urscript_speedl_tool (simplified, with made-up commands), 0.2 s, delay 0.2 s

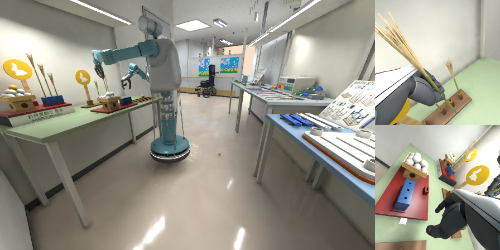R -613 146 1408, 0 100 0, -77 0 -64, 23, tips 15 20 124, 15 74 125, 7 43 74. L -820 34 1394, 13 95 28, 89 0 -45, 0, tips 16 -40 124, 22 -53 126, 5 -49 125. Base. Camera 1036, -1 37 93, 100 1 0

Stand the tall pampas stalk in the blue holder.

right: speedl(in_tool([0.000, 0.000, 0.000, 0.00, 0.00, 0.00]), a=5)
right: rq_move(192)
right: set_thumb([0.000, 0.000, 0.000])
right: set_index([0.000, 0.000, 0.000])
right: set_middle([0.000, 0.000, 0.000])
left: speedl(in_tool([0.010, 0.243, -0.009, -0.18, 0.00, 0.58]), a=5)
left: rq_move(253)
left: set_thumb([0.000, 0.000, 0.000])
left: set_index([0.000, 0.000, 0.000])
left: set_middle([0.000, 0.000, 0.000])
set_base([0.000, 0.000, 0.00])
